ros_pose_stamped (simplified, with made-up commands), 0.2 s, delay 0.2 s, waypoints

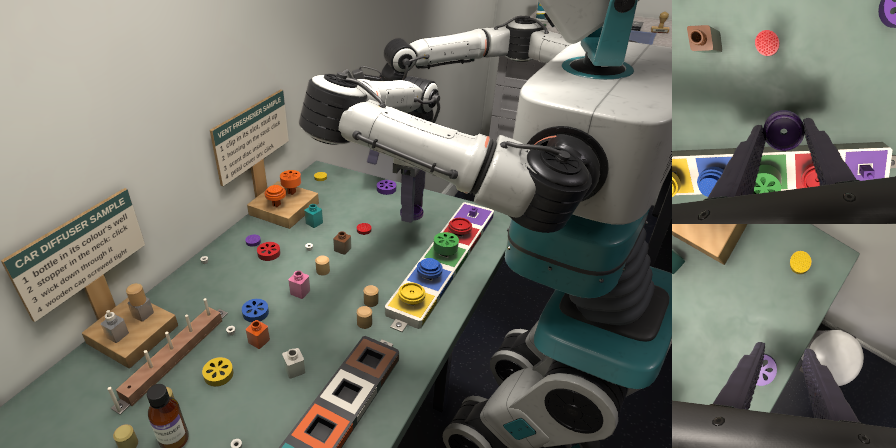R 574 -136 887, 21 11 -97, 45 -89 -1, 48. L 366 27 884, 0 1 -100, 18 -98 -1, 49. Base. Camera -109 881 1538, 51 -64 -58, -80 -60 -5
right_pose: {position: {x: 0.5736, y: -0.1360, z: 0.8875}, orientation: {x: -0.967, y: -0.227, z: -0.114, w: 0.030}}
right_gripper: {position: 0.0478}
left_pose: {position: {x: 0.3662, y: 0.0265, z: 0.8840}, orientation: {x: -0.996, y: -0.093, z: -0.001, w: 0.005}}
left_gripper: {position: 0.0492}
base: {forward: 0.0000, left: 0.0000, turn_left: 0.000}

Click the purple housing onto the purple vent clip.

right_pose: {position: {x: 0.5924, y: -0.1558, z: 0.8881}, orientation: {x: -0.973, y: -0.202, z: -0.114, w: 0.021}}
left_pose: {position: {x: 0.3385, y: -0.0193, z: 0.8850}, orientation: {x: -0.996, y: -0.094, z: 0.001, w: -0.001}}
left_gripper: {position: 0.0389}
base: {forward: -0.0003, left: 0.0000, turn_left: 0.000}
